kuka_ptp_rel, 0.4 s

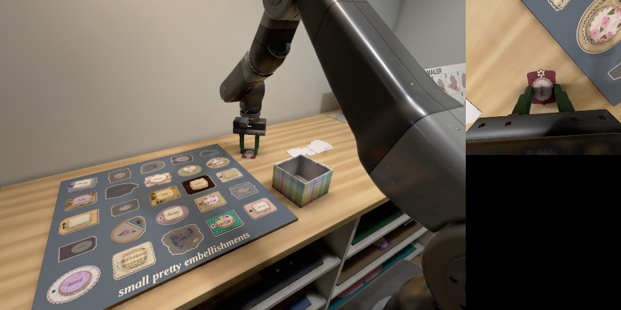R joints 5 62 59 0 59 -145, 693 -119 13, 0 0 -100, 64 76 0, 40. Torso joints 461. Base. Camera 85 276 403, 77 -41 -49, -48 -88 -1

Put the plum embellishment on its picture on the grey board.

PTP_REL {A1 -0.01, A2 -0.01, A3 -0.03, A4 -0.01, A5 0.11, A6 -0.01}
GRIP(35.3)
